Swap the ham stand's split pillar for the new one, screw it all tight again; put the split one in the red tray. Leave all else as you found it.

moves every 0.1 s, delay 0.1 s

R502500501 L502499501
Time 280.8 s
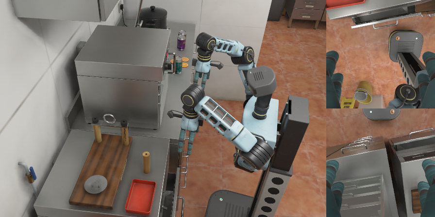C539 R549712563500600501469501405112t519434631i519566631m481566631r481434631e604695601 L529720475500600500530500595112t519566631i519434631m481434631r481566631e587702442

R502498501 L502498501
R502495501e499496500 L502495501e500496500
R501490501e499491500 L501490501e500491500
R501485500e500484500 L501484500e500484500
R501480500e500479500 L501479500e500479500
R502474500e500475499 L502474501e500475500
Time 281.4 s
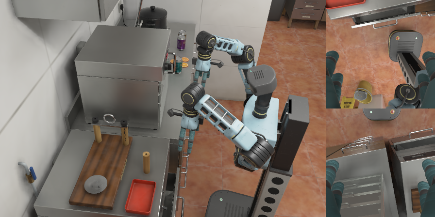C539 R549709563500600501469501405112t519434631i519566631m481566631r481434631e604691601 L529717475500600500530500595112t519566631i519434631m481434631r481566631e587698442

R502469501e499473498 L502469501e499472502
R502466501e501471494 L502465501e499470503
R502466501e502470493 L502466501e499470503
R501468501e501471496 L501468501e499471501
R502470501e499471500 L501471501e499471500
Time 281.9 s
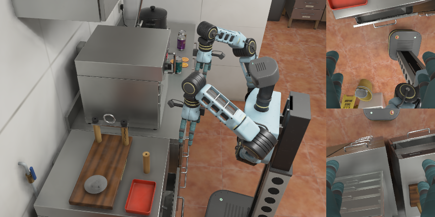C539 R549695563500600500469501405112t519434631i519566631m481566631r481434631e604680599 L530703475500600500530500595112t519566631i519434631m481434631r481566631e587687443

R502472501e498472502 L501471501e499471500
R502471501e500472500 L502471501e500471500
R502470501e501471498 L502470501e500471501
R502471501e499472500 L502471501e500471500
R502471501e500472499 L502470500e499471500
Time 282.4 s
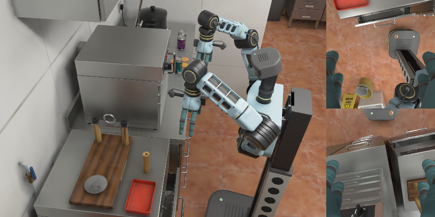C539 R549685563500600501469501405112t519434631i519566631m481566631r481434631e604668599 L529692475500600500530500595112t519566631i519434631m481434631r481566631e587675443

R501472501e498473501 L502472501e499472500
R501471501e500472499 L501471501e499472500
R502472501e498472501 L501472501e500472500
R502471501e500472500 L502470501e500471500
R502471501e500471499 L502470501e500471500
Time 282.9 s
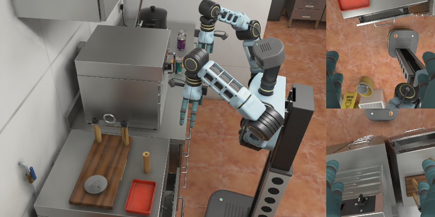C539 R549673563500600501469501405112t519434631i519566631m481566631r481434631e604656599 L529681475500600500530500595112t519566631i519434631m481434631r481566631e587663442

R502470501e500471498 L502470501e500471501
R502470501e500471498 L502470501e499471500
R502471501e499472500 L502471501e499471500
R502472501e498473502 L502472501e499472500
R502472501e499473501 L502472501e500472500
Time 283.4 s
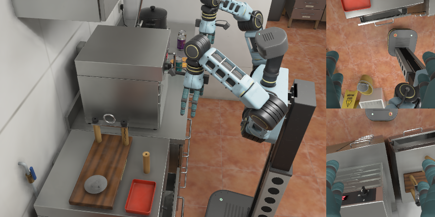C539 R549662563500600501469501405112t519434631i519566631m481566631r481434631e604645599 L529669475500600500530500595112t519566631i519434631m481434631r481566631e587652442

R502472501e499473500 L501471501e500472500
R502471501e500472499 L502470501e499472501
R502472500e498473500 L502471501e499472500
R502472501e498473501 L502472501e500472500
R502474501e497474504 L502474501e500473499
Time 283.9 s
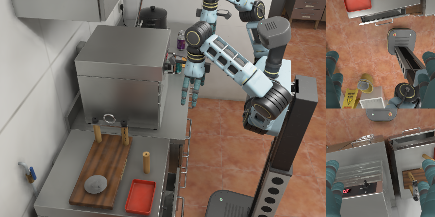C539 R549650563500600501469501405112t519434631i519566631m481566631r481434631e604634599 L529658475500600500530500595112t519566631i519434631m481434631r481566631e587641442

R502477501e498474506 L502477501e500474498
R502482501e499477505 L502482501e500479497
R501488501e500484503 L502487501e500485498
hold
R502497501
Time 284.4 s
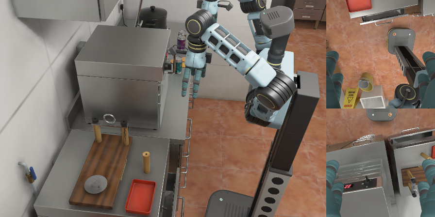C539 R549643563500600501469501405112t519434631i519566631m481566631r481434631e604625601 L529651475500600500530500595112t519566631i519434631m481434631r481566631e587633442

R502498501
hold
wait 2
L499508499500504500500t500492500i500508500m500508500r500492500
L496518497500509500500t500488500i500512500m500512500r500488500
L491535495500517500500t500488500i500512500m500512500r500488500
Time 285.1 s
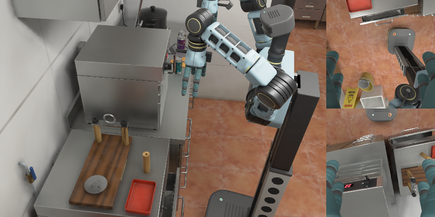C539 R549642563500600501469501405112t519434631i519566631m481566631r481434631e604625601 L529651475500600500532500595109t519562631i519437631m481437631r481563631e587634440

L486547493500524500500t500489500i500511500m500511500r500489500
L483558491500529501500t500489500i500511500m500511500r500489500e486529474
L482563490500531501500t500489500i500511500m500511500r500489500e490527477
L482566490500533501500t500489500i500511500m500511500r500489500e490528478
L482566491500533500500t500489500i500511500m500511500r500489500
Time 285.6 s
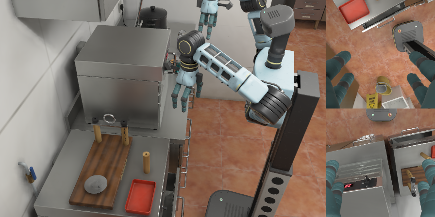C539 R549643563500600501469501405112t519434631i519566631m481566631r481434631e604625601 L522672471500600500562500578074t519544631i519454631m481454631r481546631e582644431

L482566491500533500500t500496500i500510500m500510500r500490500
L482567491500533500500t500496500i500504500m500504500r500496500
L481567490500533501500t500499500
L481567490500533501500t500490498i500512498m500512498r500488498
L482565490500532501500t500499500i500501500m500501500r500499500
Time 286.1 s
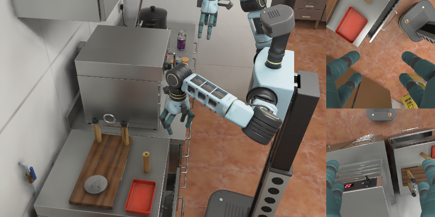C539 R549642563500600501469501405112t519434631i519566631m481566631r481434631e604625601 L514700467501600500591500542057t519536631i519463631m481463631r481537631e575659423

L484561491500530501500t500490498i500517497m500517497r500483497
L487550493500525501500t500504500i500497500m500497500r500503500
L490537495500519501500t500503500i500496500m500496500r500504500
L494522497499512501500
hold
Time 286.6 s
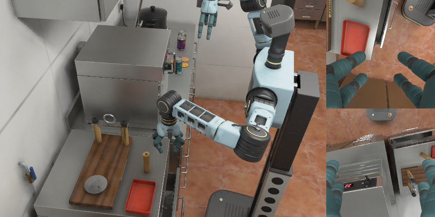C539 R549642563500600501469501405112t519434631i519566631m481566631r481434631e604625601 L508721463500600500600500507049t519534631i519468631m481468631r481532631e571669421

hold
L502499500500500500500
hold
hold
B502500496
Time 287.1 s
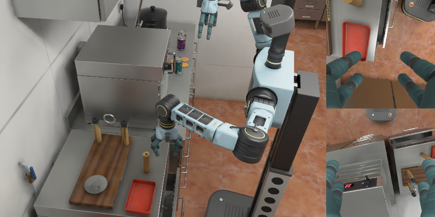C539 R549642563500600501469501405112t519434631i519566631m481566631r481434631e604625601 L507723463500600500600500503053t519535631i519465631m481465631r481535631e571670421

B507502485
B515503469
L499500502 B523505454
B530505441
B534506433
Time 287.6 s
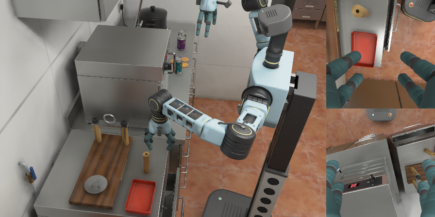C539 R547642571500600501460501408112t519434631i519566631m481566631r481434631e604625605 L495722476500600500600500493053t519535631i519465631m481465631r481535631e548670430

B536506429
B535506429
B533506433
B529505442
B522504455
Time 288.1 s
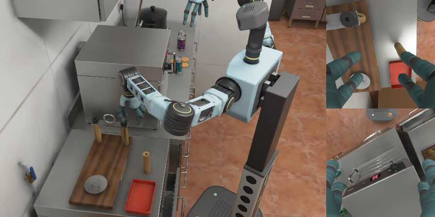C539 R539643596501600500438501421112t519434631i519566631m481566631r481434631e605625613 L465723517500600500595500469053t519535631i519465631m481465631r481535631e508670457

B514503470
B507502487
hold
hold
hold
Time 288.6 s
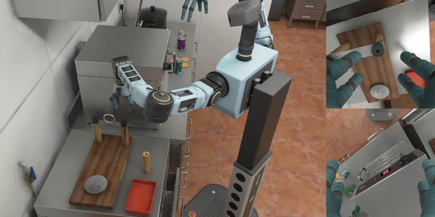C539 R540642602500600501433501426112t519434631i519566631m481566631r481434631e605625615 L460723529500600500592500462053t519535631i519465631m481465631r481535631e501670464

hold
hold
hold
hold
hold
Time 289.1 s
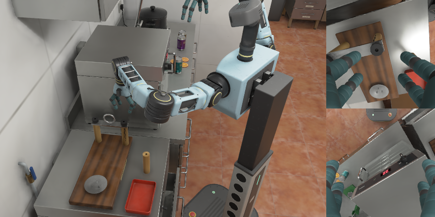C539 R539643603501600500433501426112t519434631i519566631m481566631r481434631e605625615 L459723529500600500593500462053t519535631i519465631m481465631r481535631e500670464

hold
hold
hold
hold
L500503500500499501500t500489500i500511500m500511500r500489500
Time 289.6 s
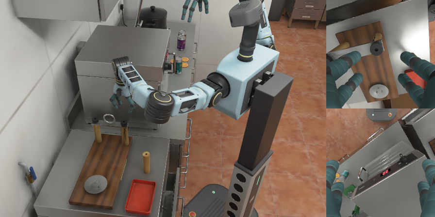C539 R539642603501600500433501426112t519434631i519566631m481566631r481434631e605625615 L460723529500600500593500462053t519535631i519465631m481465631r481535631e500670464

L499506500501498502500t500488500i500512500m500512500r500488500
L498511500501497504500t500488500i500512500m500512500r500488500
L497513500501497505500t500496500i500505500m500505500r500495500
L497514500501497505500t500490497i500516495m500516495r500484495
L497511500501497504500t500496500i500504500m500504500r500496500
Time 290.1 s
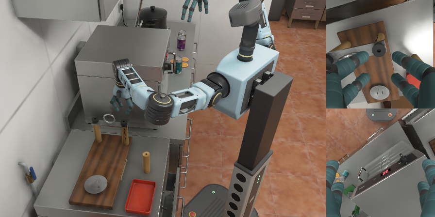C539 R539642602501600500433501426112t519434631i519566631m481566631r481434631e605625615 L458726529496600501594504465029t519522631i519477631m481477631r481523631e501672463

L499507500t500497500i500506499m500506499r500494499
Lt500484494i500523490m500523490r500477490
Lt500501501i500499501m500499501r500501501
Lt500490496i500515494m500515494r500485494
Lt500509504i500487505m500488505r500512505
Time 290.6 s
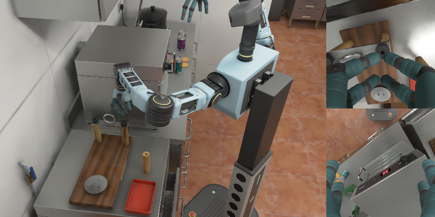C539 R539642603501600500433501426112t519434631i519566631m481566631r481434631e605625615 L457729529493600501594507467003t519512628i519493627m481492627r481508627e501672463

hold
Lm500489504
hold
L503498500
hold
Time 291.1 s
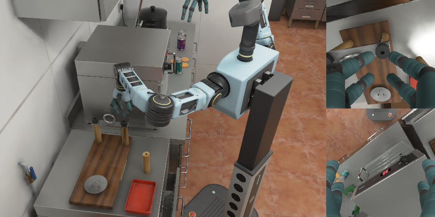C539 R539642603501600500433501426112t519434631i519566631m481566631r481434631e605625615 L457729529493600501594507467020t519518631i519482631m481483631r481518631e501672463

hold
hold
hold
L502508499
L502518499499499501500
L502530499
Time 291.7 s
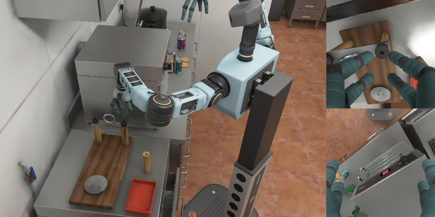C539 R539642603501600500433501426112t519434631i519566631m481566631r481434631e605625615 L457730529493600501594507467020t519518631i519482631m481482631r481518631e501673463

L501537499
L501536499
L501530499
L502519499
L502509500
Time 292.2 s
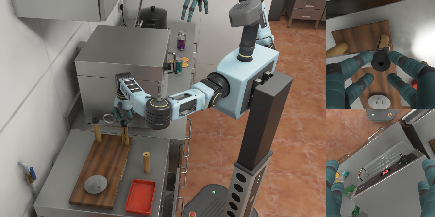C539 R539642603501600500433501426112t519434631i519566631m481566631r481434631e605625615 L457743529493600500594507468020t519518631i519482631m481482631r481518631e499677463

hold
hold
hold
hold
Lt500494500i500504500m500505500r500495500
L501500500501499500500
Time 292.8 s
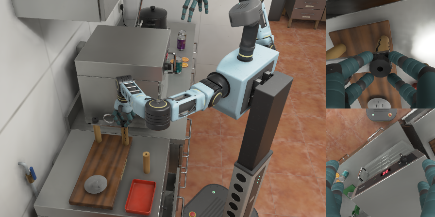C539 R539642603501600500433501426112t519434631i519566631m481566631r481434631e605625615 L457745529493600500594507468019t519518631i519482631m481483631r481518631e499677463

L501500500501497500500t500494500i500504500m500505500r500494500
L502499500501492500500t500494500i500504500m500505500r500494500
L502499500501482500500t500499500i500504500m500501500r500494500
L502499499502469500500i500504500r500494500
L501499499504451499500t500501499i500504500m500500499r500500499
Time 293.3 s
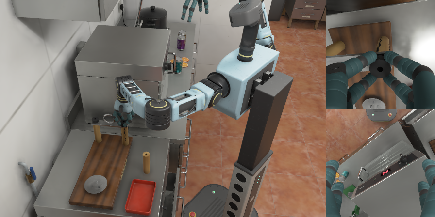C539 R539642603501600500433501426112t519434631i519566631m481566631r481434631e605625615 L457745529493600501598507484009t519513632i519488631m481486632r481510632e499677463

L501499500505436499500i500505500
L501499500505426499500i500505500
L502499500505422499500i500505500
L503499500505421500500i500506500
L503499500505420500500t500496499i500505498m500504499r500495499
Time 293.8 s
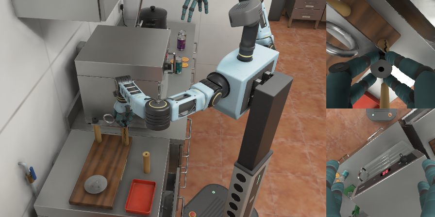C539 R539642602501600500433501426112t519434631i519566631m481566631r481434631e605625615 L457745529493600501569504572006t519513631i519491632m481486631r481511631e499677463

L503499500505420500500t500493498i500510495m500509497r500490497
L502499500506420499500t500490496i500514492m500513495r500486494
L502499500506420499500
L502499500506420499500m500510496
L502498500505420500500i500513494
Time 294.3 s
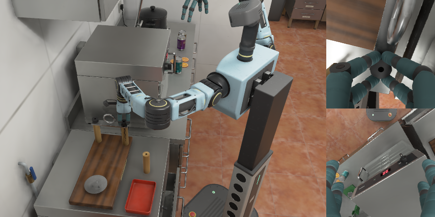C539 R539642603501600500433501426112t519434631i519566631m481566631r481434631e605625615 L457745529493600501466497594000t519509630i519493631m481492629r481508630e499676463

L502498500505420500500
L502498500505420499500
L502498500506420499500
L501498500506420499500
L501498500505420500500
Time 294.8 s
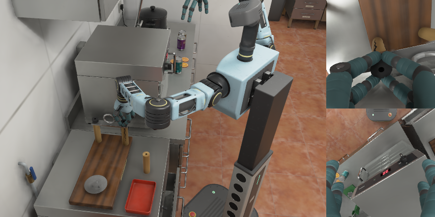C539 R539642603501600500433501426112t519434631i519566631m481566631r481434631e605625615 L457745529493600501401493511000t519508629i519493631m481492629r481509630e499676463

L501498500505420499500e499496502
L501498499506420500500
L501498499506420500500
L502498499506420500500
L502498499506420500500
